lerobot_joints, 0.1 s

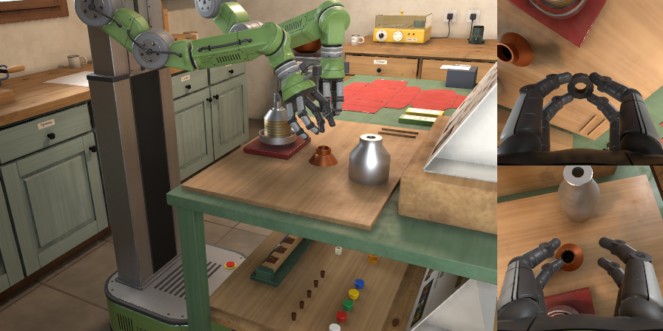R joints -23 -25 63 62 136 84 -78, 560 -79 111, 56 -11 -82, -18 -98 1, 57, tips 18 -37 147, 18 36 146, -18 37 146, -18 -37 147. L joints -12 5 35 70 126 140 78, 525 104 110, 1 -1 -100, -50 87 -2, 24, tips 19 21 146, 18 -20 146, -18 -18 146, -18 19 146. Torso joints 780. Base. Camera 974 -1160 481, -46 80 -38, 87 49 -3
{"right_j1.pos": -23.4, "right_j2.pos": -25.1, "right_j3.pos": 62.8, "right_j4.pos": 61.8, "right_j5.pos": 135.7, "right_j6.pos": 83.7, "right_j7.pos": -78.4, "right_grip.pos": 45, "right_thumb_x.pos": 18.5, "right_thumb_y.pos": -36.7, "right_thumb_z.pos": 146.9, "right_index_x.pos": 18.4, "right_index_y.pos": 36.3, "right_index_z.pos": 146.3, "right_middle_x.pos": -18.4, "right_middle_y.pos": 36.9, "right_middle_z.pos": 146.4, "right_ring_x.pos": -18.4, "right_ring_y.pos": -36.6, "right_ring_z.pos": 146.7, "left_j1.pos": -11.8, "left_j2.pos": 5.1, "left_j3.pos": 34.6, "left_j4.pos": 70.1, "left_j5.pos": 126.5, "left_j6.pos": 140.1, "left_j7.pos": 77.9, "left_grip.pos": 19, "left_thumb_x.pos": 19.1, "left_thumb_y.pos": 20.6, "left_thumb_z.pos": 145.9, "left_index_x.pos": 18.4, "left_index_y.pos": -19.9, "left_index_z.pos": 145.6, "left_middle_x.pos": -18.4, "left_middle_y.pos": -17.8, "left_middle_z.pos": 145.5, "left_ring_x.pos": -18.4, "left_ring_y.pos": 18.8, "left_ring_z.pos": 145.7, "t1.pos": 780.1, "forward.pos": 0.0, "left.pos": 0.0, "turn_left.pos": 0.0}

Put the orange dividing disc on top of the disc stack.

{"right_j1.pos": -25.7, "right_j2.pos": -18.2, "right_j3.pos": 58.2, "right_j4.pos": 56.5, "right_j5.pos": 135.8, "right_j6.pos": 80.5, "right_j7.pos": -74.1, "right_grip.pos": 45, "right_thumb_x.pos": 18.5, "right_thumb_y.pos": -36.6, "right_thumb_z.pos": 146.9, "right_index_x.pos": 18.4, "right_index_y.pos": 36.6, "right_index_z.pos": 146.3, "right_middle_x.pos": -18.4, "right_middle_y.pos": 37.1, "right_middle_z.pos": 146.4, "right_ring_x.pos": -18.4, "right_ring_y.pos": -36.7, "right_ring_z.pos": 146.7, "left_j1.pos": -4.0, "left_j2.pos": -3.0, "left_j3.pos": 42.3, "left_j4.pos": 72.9, "left_j5.pos": 121.2, "left_j6.pos": 146.3, "left_j7.pos": 65.2, "left_grip.pos": 8, "left_thumb_x.pos": 18.9, "left_thumb_y.pos": 15.0, "left_thumb_z.pos": 144.0, "left_index_x.pos": 18.4, "left_index_y.pos": -12.6, "left_index_z.pos": 143.4, "left_middle_x.pos": -18.4, "left_middle_y.pos": -12.1, "left_middle_z.pos": 143.6, "left_ring_x.pos": -18.4, "left_ring_y.pos": 13.0, "left_ring_z.pos": 144.1, "t1.pos": 780.2, "forward.pos": 0.0, "left.pos": -0.1, "turn_left.pos": 0.0}
